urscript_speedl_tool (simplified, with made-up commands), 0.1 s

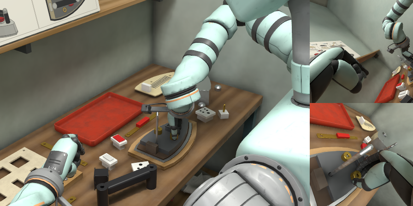R 67 601 916, 0 100 1, 12 -1 99, 13, tips 12 27 104, 20 54 105, 4 51 105. L -133 483 665, 18 53 83, -12 85 -51, 0, tips 18 -37 67, 15 -39 104, 5 -37 62. Base. Camera 650, 1 49 87, 100 -3 0

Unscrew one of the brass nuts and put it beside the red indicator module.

right: speedl(in_tool([-0.005, 0.003, -0.001, 0.01, -0.03, -2.11]), a=5)
right: rq_move(255)
right: set_thumb([0.000, 0.000, 0.000])
right: set_index([0.000, 0.000, 0.000])
right: set_middle([0.000, 0.000, 0.000])
left: speedl(in_tool([0.004, -0.002, 0.001, 0.00, 0.00, 0.00]), a=5)
left: rq_move(255)
left: set_thumb([0.000, 0.000, 0.000])
left: set_index([0.000, 0.000, 0.000])
left: set_middle([0.000, 0.000, 0.000])
set_base([0.000, 0.000, 0.00])
